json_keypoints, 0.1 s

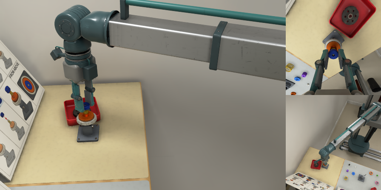R 856 -359 107, 0 0 -100, -65 -76 0, 25. Camera 733 430 634, -4 -84 -54, -100 5 -1
{"arm": {"points": [855.9, -359.1, 227.4, 870.4, -342.1, 107.4, 841.2, -375.9, 107.4]}}

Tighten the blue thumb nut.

{"arm": {"points": [856.0, -358.9, 227.5, 864.3, -353.5, 107.5, 847.4, -364.1, 107.5]}}
